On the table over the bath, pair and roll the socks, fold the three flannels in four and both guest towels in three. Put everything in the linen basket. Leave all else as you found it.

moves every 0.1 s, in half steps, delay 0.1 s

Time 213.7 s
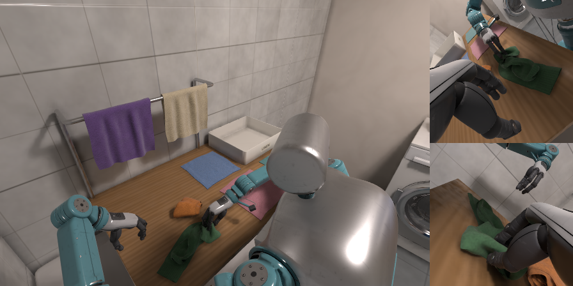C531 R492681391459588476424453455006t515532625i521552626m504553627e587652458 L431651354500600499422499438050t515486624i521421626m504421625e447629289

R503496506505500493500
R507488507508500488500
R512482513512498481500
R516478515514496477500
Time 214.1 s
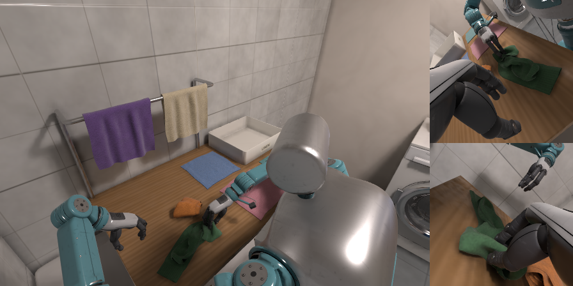C531 R494679393468593481421462452006t515532625i521552626m505553626e584647460 L431651354500600499422499438050t515486624i521421626m504421625e447629289

R519480518516494475500
R524482521516492475500
R524484524517492477500
R524486524515492478500
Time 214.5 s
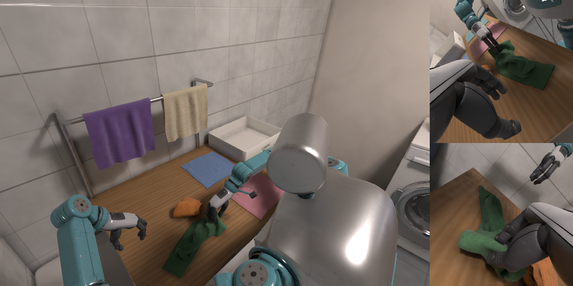C531 R499675398485598491419482445006t515531625i521552626m505553626e581636463 L431651354500600499422499438050t515486624i521421626m504421625e447629289

R521488521516492475500
R517490517517490474500
R508490506518488476500e459458493
R499490499518488478500
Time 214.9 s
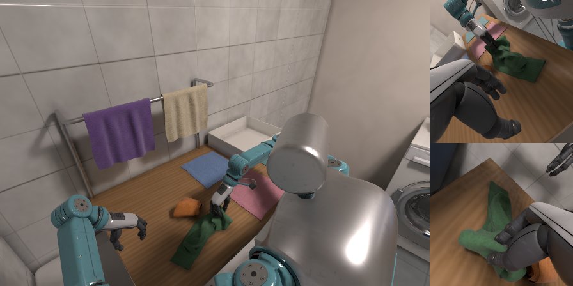C531 R504673401503600503422504438006t515531625i521551626m505552626e575627463 L431651354500600499422499438050t515486624i521421626m504421625e447629289

R492490494520486480500
R488492489520486480500
R487492485521486481500
R485494484521486481500
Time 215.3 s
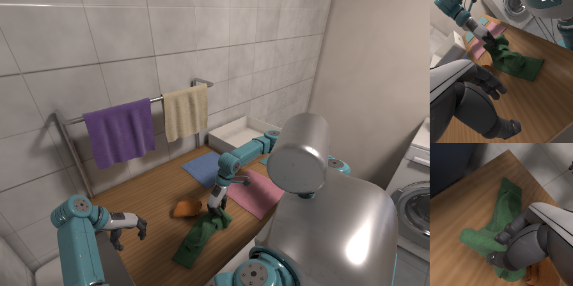C531 R502671400516597518430524432005t515531625i521551626m505552626e562621457 L431651354500600499422499438050t515486624i521421626m504421625e447629289

R484496482521486479500
R483496481520484480500
R483498481519484483500
R483502481521482484500
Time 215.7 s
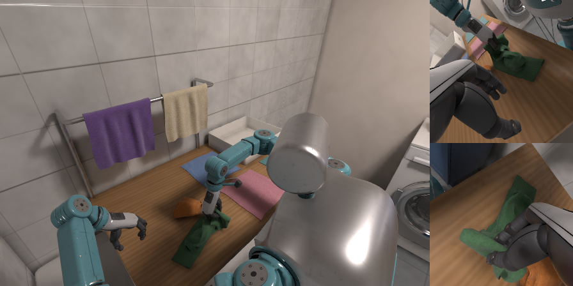C531 R499670397527590534443544430005t515531626i521551626m505552626e549616448 L431651354500600499422499438050t515486624i521421626m504421625e447629289

R481504479519478488500
R480506478518476490500
R481506476518476490500
R480508475515478492500
